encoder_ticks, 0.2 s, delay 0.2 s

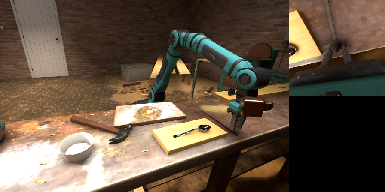R joints 2 24 84 0 72 1, 881 -29 35, 0 0 -100, 5 100 0, 31. Camera 1213 -617 393, -85 35 -39, 37 93 4
2072,2317,3003,2050,2866,2056,31

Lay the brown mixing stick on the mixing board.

2071,2321,3022,2047,2842,2058,28
